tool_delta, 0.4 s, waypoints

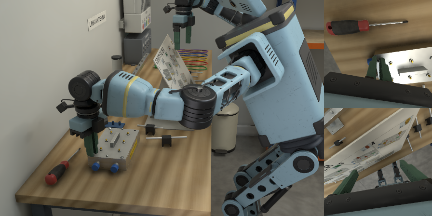R 85 334 1401, 0 100 0, 43 0 90, 110. L -213 530 870, 0 100 0, 51 0 86, 9. Base. Camera 1468, 0 41 91, 100 1 0

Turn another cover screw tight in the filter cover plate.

R500500500 L500500500500500592492
